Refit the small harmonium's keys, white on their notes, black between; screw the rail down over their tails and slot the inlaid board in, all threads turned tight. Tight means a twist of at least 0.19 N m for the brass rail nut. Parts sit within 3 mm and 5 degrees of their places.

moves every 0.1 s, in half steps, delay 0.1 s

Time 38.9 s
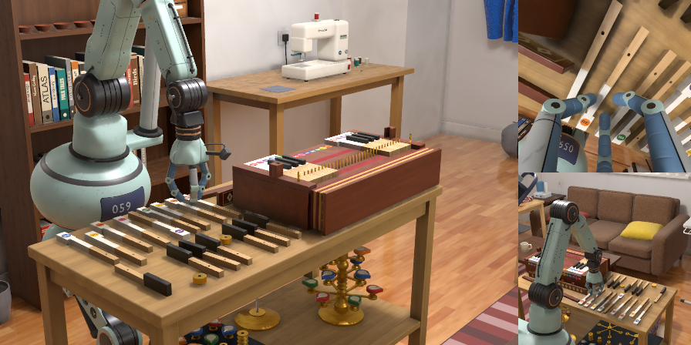C517 R457633648500600500432500427029t500478646i519511646m480511646e424498683

hold
R501510501
R503522500
R503528500
R501526501
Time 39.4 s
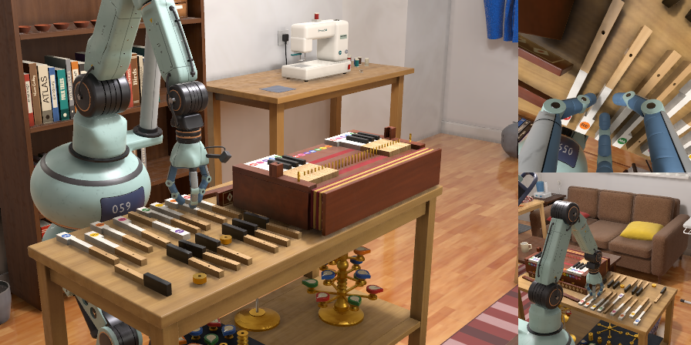C517 R458635648500600500432500427029t500478646i519511646m480511646e425499681

R500516500497502500500
hold
R500500500500500500500
hold
hold
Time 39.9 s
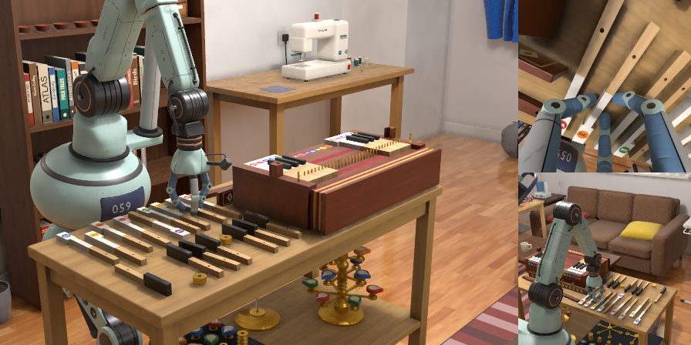C517 R458639648500600499431499428029t500478646i519511646m480511646e427501679

Rt500509500i494497500m506496500
Rt500511500
hold
Rt500507500i496497500m505497500
Rt500510498i495495499m506495499
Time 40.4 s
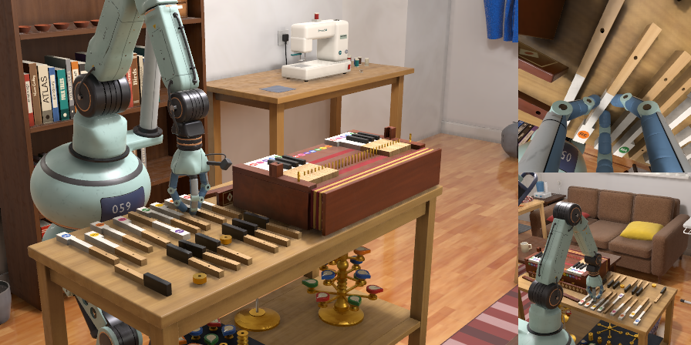C517 R458639648500600500431500427019t500485647i515510647m484510647e427501679

Rt500513497i494493498m508493498
Rt500515494i494491496m508491496
Rt500516491i494489495m507489494
Rt500517488i494487493m504488494
hold
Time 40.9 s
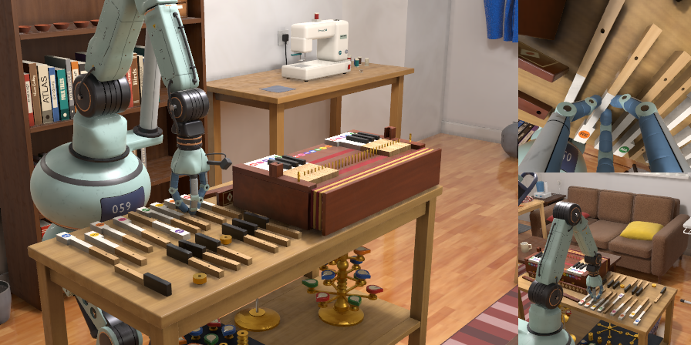C517 R458639648500600500431500427015t500487648i513510648m488510648e427501680

R500500500
hold
hold
hold
R500482500
R500462500
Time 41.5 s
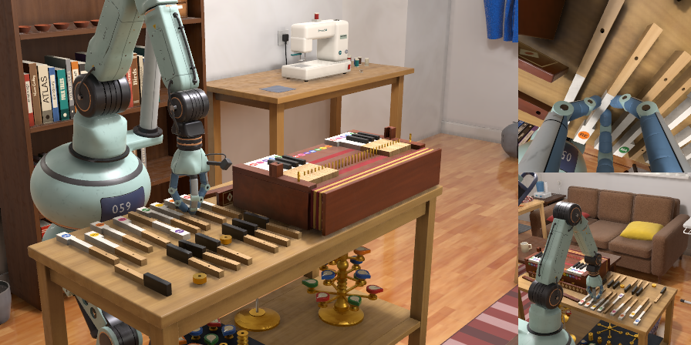C517 R458639648500600500431500427015t500486647i513509646m487509647e427501679

R506434503
R515408508
R532396518
R551400530500500500500
R573416541
